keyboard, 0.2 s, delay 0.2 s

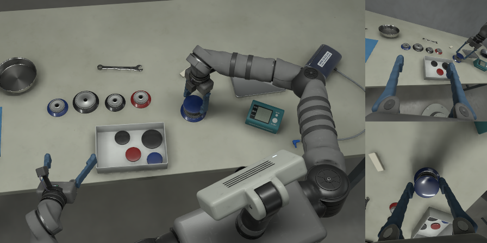R 130 1531 913, 0 100 0, 65 0 -76, 72. L -258 1368 601, 11 43 90, 99 -15 -5, 124. Camera 2394, 5 88 48, 100 -5 0

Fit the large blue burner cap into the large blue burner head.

R> d1 f8 x4
